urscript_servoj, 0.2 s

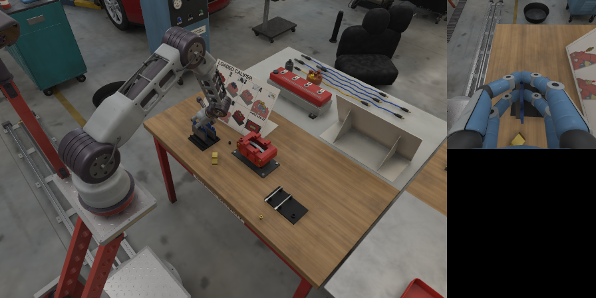R joints -5 62 97 70 44 -58, 662 216 144, -2 65 -76, 100 2 -1, 0, tips 18 -5 145, 18 4 145, -18 7 146, -18 -7 146. Torso joints 630. Base. Camera -18 -668 1149, 47 48 -74, 71 -70 -1
servoj([-0.0914, 1.0895, 1.6864, 1.2273, 0.7652, -1.0202])
rq_move(255)
set_thumb([0.018, -0.005, 0.145])
set_index([0.018, 0.004, 0.145])
set_middle([-0.018, 0.007, 0.146])
set_ring([-0.018, -0.007, 0.146])
set_torso([0.630])
set_base([0.000, 0.000, 0.0000])

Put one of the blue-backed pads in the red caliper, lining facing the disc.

servoj([-0.0544, 1.0728, 1.5356, 0.8873, 0.9598, -0.9138])
set_thumb([0.018, 0.019, 0.129])
set_index([0.018, -0.032, 0.118])
set_middle([-0.018, -0.032, 0.117])
set_ring([-0.018, 0.033, 0.118])
set_base([0.000, 0.000, -0.0001])
